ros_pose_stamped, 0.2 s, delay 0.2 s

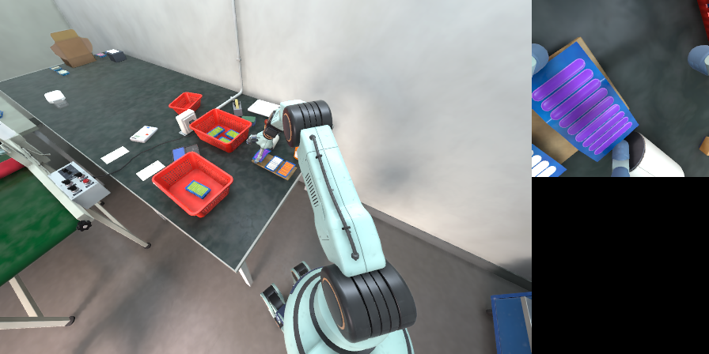R 668 -187 51, 40 18 -90, 76 -61 22, 122, tips 0 -71 147, 59 34 147, -59 35 147. Base. Head -33 52. Camera 38 169 732, 52 -34 -79, -54 -84 0
pose: {position: {x: 0.6682, y: -0.1874, z: 0.0508}, orientation: {x: 0.869, y: 0.440, z: 0.227, w: 0.011}}
gripper: {position: 0.1223}
thumb: {thumb_x: 0.0000, thumb_y: -0.0710, thumb_z: 0.1466}
index: {index_x: 0.0587, index_y: 0.0338, index_z: 0.1470}
middle: {middle_x: -0.0593, middle_y: 0.0347, middle_z: 0.1467}
base: {forward: 0.0000, left: 0.0000, turn_left: 0.000}
head: {pan: -0.575, tilt: 0.905}

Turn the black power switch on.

pose: {position: {x: 0.6569, y: -0.1727, z: 0.0987}, orientation: {x: 0.863, y: 0.451, z: 0.226, w: 0.006}}
gripper: {position: 0.1186}
thumb: {thumb_x: 0.0000, thumb_y: -0.0703, thumb_z: 0.1467}
index: {index_x: 0.0577, index_y: 0.0328, index_z: 0.1470}
middle: {middle_x: -0.0578, middle_y: 0.0332, middle_z: 0.1467}
